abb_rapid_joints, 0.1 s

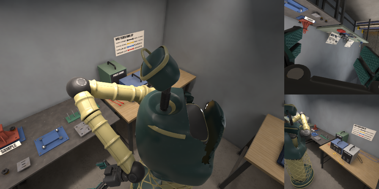R joints 119 -22 82 128 63 112 151, 367 288 356, 89 7 -44, -3 99 11, 112. Torso joints 780. Base. Camera 111 521 1124, 8 -76 -64, -99 -12 1
MoveAbsJ [118.9,-22.1,82.0,128.5,63.5,111.8,151.5], vmax, fine, tool0;
g_MoveTo 111.9;
Set_torso [780.0];
Set_base [0.0,0.0,0.0];

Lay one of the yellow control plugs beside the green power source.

Set_base [0.0,0.0,-7.1];
